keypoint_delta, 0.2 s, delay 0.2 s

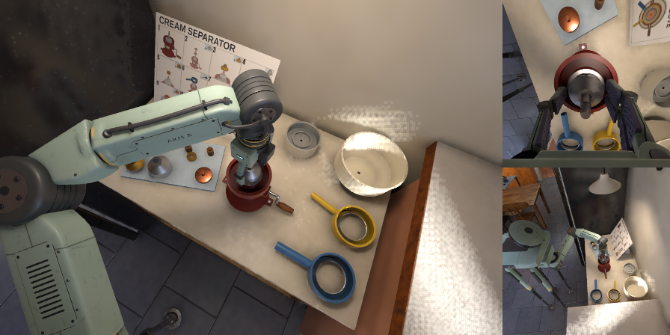R 19 520 252, 0 100 0, 58 0 81, 66. Base. Camera 690, 4 90 44, 100 -4 0

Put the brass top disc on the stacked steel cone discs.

R470471507497501495502501503 B500500500
